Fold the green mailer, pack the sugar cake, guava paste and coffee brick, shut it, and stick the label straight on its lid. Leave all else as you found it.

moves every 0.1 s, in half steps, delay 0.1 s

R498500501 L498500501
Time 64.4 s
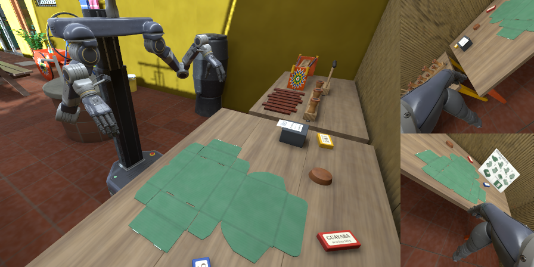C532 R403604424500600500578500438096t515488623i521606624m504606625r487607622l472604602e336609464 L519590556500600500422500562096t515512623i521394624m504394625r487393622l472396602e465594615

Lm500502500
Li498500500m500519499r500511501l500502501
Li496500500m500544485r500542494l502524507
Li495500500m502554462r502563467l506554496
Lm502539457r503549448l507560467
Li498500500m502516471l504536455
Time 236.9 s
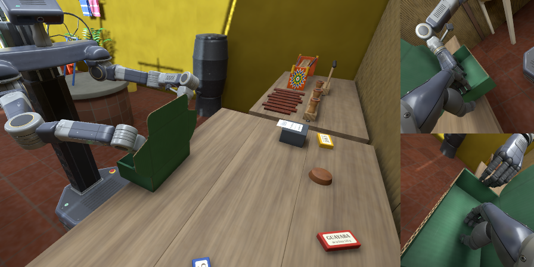C532 R453635401501600500555500584027t514527624i521570625m504568625r488569621l473572609e365582380 L468618439500600497551502586029t515476624i521431625m504432624r487430621l473428609e437583517

R499466498e500462500 L503476503e500462497
R496448501t501498500i500501500m500501500e499458498 L498456501i500501500e502456496
R496444501i500501500e499456498 L496446501i501501500m500502499e502452496
R496456501e501460502 L496456501m500503498e500458497
R498464501e503462503 L497464500e499462496
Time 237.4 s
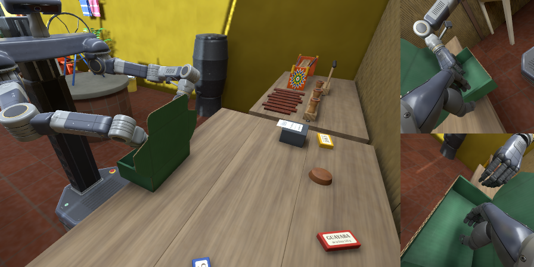C532 R453626400500600500555500584029t515524625i521569625m504569625r488569621l473572609e365572379 L469609440500600500551500586032t515476624i521430626m504428627r487430621l473428609e437572517

R498462501e503460503 L500464500m500501499e499460496
R498456501e503458503 L498458501e500458497
R497456500e501458502 L496456501e500458497
R497458500e501460502 L497458500e500458497
R498464501e503464503 L498464501e500462497
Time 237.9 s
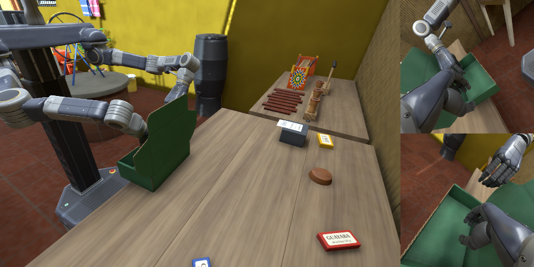C532 R453614400500600500555500584030t515524625i521569625m504569625r488569621l473572609e365561379 L469597440500600500551500586030t515476624i521431626m504431625r487430621l473428609e437561517

R498466501e503464503 L498466501e500464497
R497466503e503464503 L498466501e499466496
R497460500e501460502 L498460501e499460496
R497456500e503458503 L496456501e500456497
R497460500e503460503 L497460500e500458497
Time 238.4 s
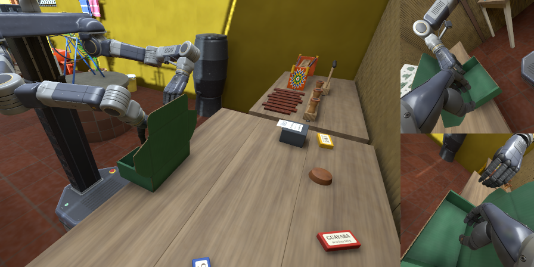C532 R453603400500600500555500584030t515524625i521569625m504569625r488569621l473572609e365547379 L469586440500600500551500586030t515476624i521431626m504431625r487430621l473428609e437548517

R497472503e504466505 L497472500e499466498
R498486501e503480503 L498486501e497480497
R498496501
hold
hold
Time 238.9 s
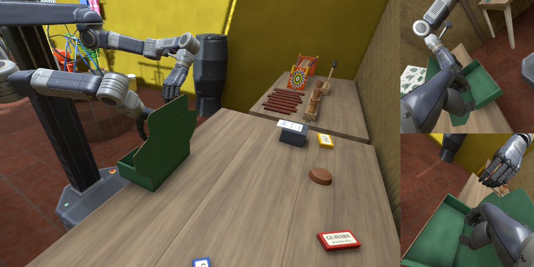C532 R453598400500600500555500584030t515524625i521569625m504569625r488569621l473572609e365543380 L469581440500600500551500586030t515476624i521431626m504431625r487430621l473428609e436543518

hold
hold
R477502501499510498500t500493500i500507500m500507500r500508500l500508500 L481510508500488500500t500507500i500493500m500493500r500492500l500492500
R456506503500520497500t500485500i500516500m500516500r500514501l500515500 L463520512497476500500t500515500i500485500m500484500r500486500l500484500
R440508505503526497500t500478500i500522500m500520501r500523500l500521498 L453524515497470500500t500522500i500478500m500478500r500479500l500479498
R433508506503530497500t500475500i500525500m500524501r500521500l500521495 L448526519497466500500t500525500i500475500m500477500r500477501l500480495
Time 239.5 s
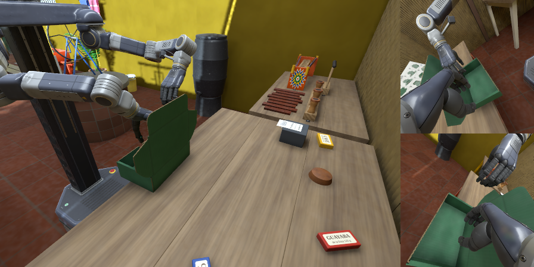C532 R448599400501600500561500579045t515517625i521577626m504577625r488577622l472580609e358544373 L466583441500600499543501590045t515483625i521423626m504423626r487423622l472419610e436548524

R433510506502532496500t500478498i500520498m500522500r500519500l500516493e417504452 L448530519496466501500t500522498i500479498m500479499r500477500l500485494e476542569
R434510508502532496500i500511498r500511500e421496461 L450530518496466501500l500491495e474538563
R434510508503530497500r500508500e425494468 L450530518496466501500e470538558
R434510508503530497500l499504498e430490475 L447530517496466501500m500498500e468536552
R435510506503530497500 L447530517497466500500
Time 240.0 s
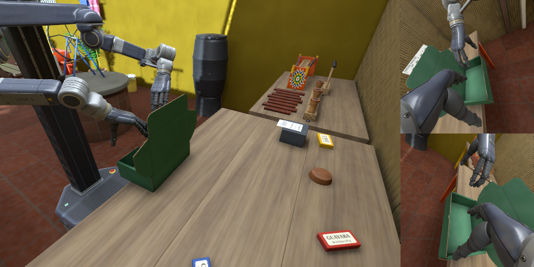C532 R430601402504600501582496558096t515488623i521605625m504606626r487604622l473601604e335545361 L452591446501600496511504599096t515512623i521396625m504394625r487393622l473399604e429559543

R435510506503530497500 L448530519497466500500
R433510506503532497500 L448528519496466501500
R434510508503532497500 L450528518496466501500
R434510508502530499500 L449530516497466500500
R437516508502530499500 L449534516497466500500
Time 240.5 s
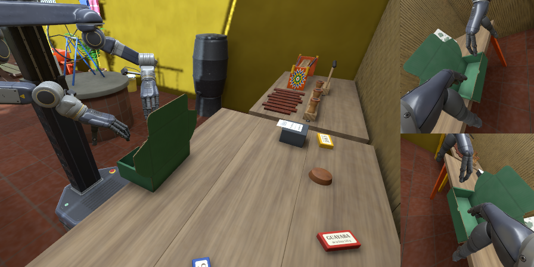C532 R411605403508600502596491528096t515488623i521606624m504606626r487607622l472604602e312545357 L436601451503600492475508596096t515512623i521396625m504394625r487393622l473399604e415573555

R449536511502530496500 L452546514497468500500
R463556515502526496500 L457562507496470498500e431558505
R483572517500520497500 L469576497496476498500e433554498
R500580518499514496500 L480586488496484498500e438548491
R507576518497510497500 L487586485497488497500e447540489
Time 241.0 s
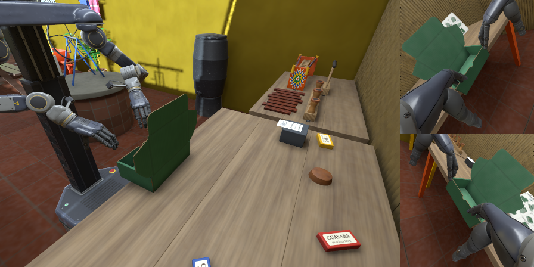C532 R401616406512599501599488506096t515488623i521606624m504606626r487607622l472604602e301563364 L426615452506599490451512586096t515512623i521396625m504394625r487393622l473399604e400585556

R509564514499508498500 L493574485497490497500
R523538497 L514542483
R540512480 L538514477
R550502472e544486485 L548504474
R550502472e545484486 L551502474
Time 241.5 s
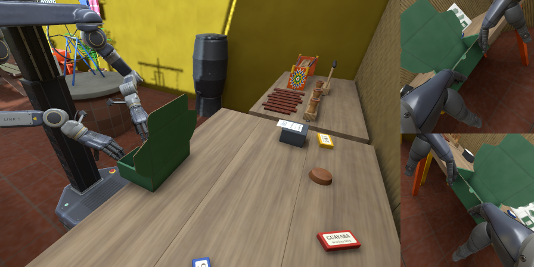C532 R407630407513599500599487500096t515488623i521606624m504606626r487607622l472604602e304575370 L428630447508599488445514582096t515512623i521396625m504394625r487393622l473399604e394592551

R548500474e544484487 L551500474
R548500474e544484490 L548498474
R548500474e543484493 L549500475
R545500476e539482494 L546500478
R527500486e523490497 L525500487
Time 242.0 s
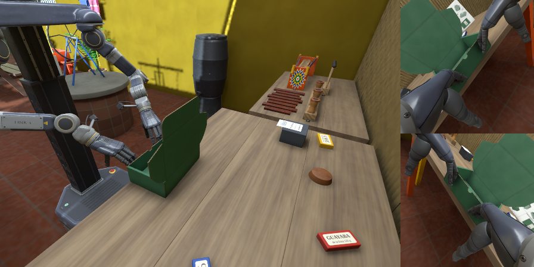C532 R421631399513599500599487500096t515488623i521606624m504606626r487607622l472604602e318570367 L443631439508599489445514583096t515512623i521396625m504394625r487393622l473399604e405588543

Re506498498 L506498495
L498498501
hold
hold
hold
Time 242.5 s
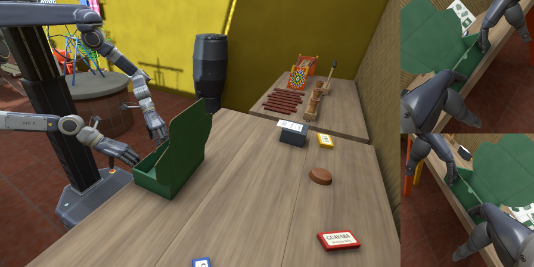C532 R424631397513599500599487500096t515488623i521606624m504606626r487607622l472604602e321568366 L446631437508599488445514582096t515512623i521396625m504394625r487393622l473398604e408587541

hold
L498500504
hold
L497498503
hold
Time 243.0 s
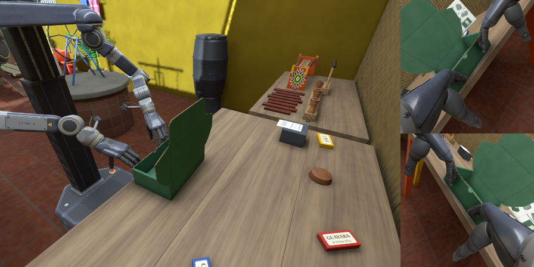C532 R424631397513599500599487500096t515488623i521606624m504606626r487607622l472604602e321568366 L446631438508599488445514582096t515512623i521396625m504394625r487393622l473398604e408587541

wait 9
Ll499498499
R493494504 L495492509500500503500t500488501i500506500m500507500r500507500l499506503
R479480509 L486474530497498505500t500483501i500512500m500512500r500512500l500510505
R467466519500498500500 L491456546493496511500t500484501i500513500m500512500r500511500l500508504
R462458529498492504500 L521450550489494522500t500486500i500512500m500512500r500511500l500508503
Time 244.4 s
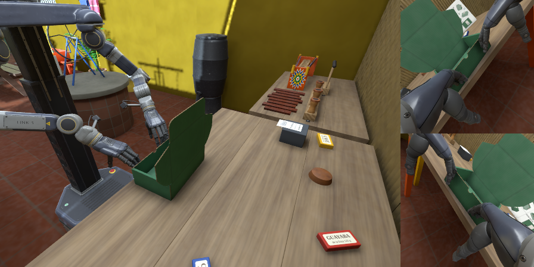C532 R422628398513599500599487500096t515488623i521606624m504606626r487607622l472604602e317568366 L444627442505599487444514582079t515499624i521406625m504403625r487403622l472405607e405587547

R464454532499484508500e501452476 L549448548486492530500t500487500i500513500m500512500r500511500l500511502
R471454534499480511500e514438473 L565448545484492534500t500489500i500512500m500512500r500511500l500512501
R474456537497478513500e522438477 L564448543481492534500t500496500i500505500m500512500r500511500l500507500
R472456538497478513500e523442481 L562448545483490532500t500498500i500505500m500505500r500505500l500504500
R472454538497478513500 L559448547483490532500t500498500i500503500m500504500r500505500l500503500
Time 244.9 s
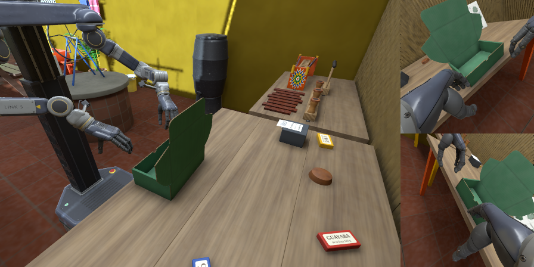C532 R413617407506600500599494514096t515488623i521606624m504606626r487607622l472604602e319556361 L456614453482595473436509576048t515484624i521422625m504420625r487418622l473419609e410579554

R474454537499478511500 L560446544483492532500t500493499i500505499r500504500
R475458533499478511500 L557450541481492531500t499500500i500501500r500502500l500501500
R477464529499480511500 L552456538484492528500t500493499i500504500m500503500r500501500
R482472522499486508500 L541464531489494522500t500502500i500499500m500501500
R490486513 L520480515493498511500i500498500e513482500
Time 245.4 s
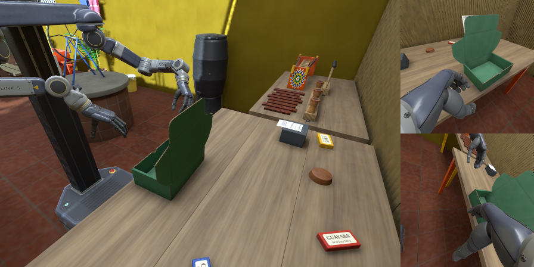C532 R406606416495600498594505534096t515488623i521606624m504606626r487607622l472604602e324543358 L472600464458580456428500569039t515480624i521426625m504425625r487423622l473422609e416573554

Lt500504501m500499500e504492502
hold
hold
hold
hold
